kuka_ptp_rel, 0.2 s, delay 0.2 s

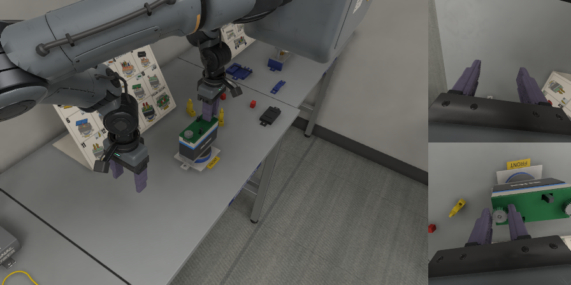R joints 51 21 -100 108 -77 -42 172, 243 -59 143, 0 0 -100, -5 100 0, 30. L joints 71 67 -123 124 -49 -32 48, 243 312 173, 0 0 -100, 100 0 0, 65. Torso joints 647. Base. Camera -190 706 858, 34 -64 -69, -84 -54 8

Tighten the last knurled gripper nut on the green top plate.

R: PTP_REL {A1 5.18, A2 -1.42, A3 -6.14, A4 0.81, A5 4.14, A6 3.08, A7 -18.46}
R: GRIP(39.6)
L: PTP_REL {A1 0.07, A2 0.04, A3 0.02, A4 0.10, A5 -0.11, A6 0.01, A7 0.09}
